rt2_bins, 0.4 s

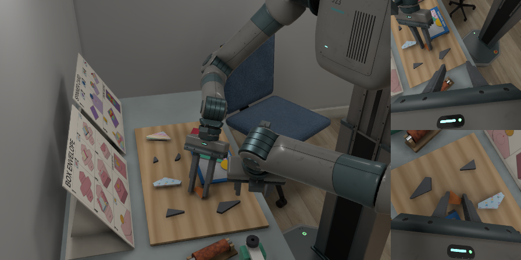R 521 -123 29, 36 26 -90, 58 -81 0, 37. L 484 95 176, -29 -41 -86, -82 58 0, 61. Camera 983 710 862, -40 -74 -54, -87 48 -1

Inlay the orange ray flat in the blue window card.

0 113 125 153 127 128 99 181 128 128 128 128 128 128 133
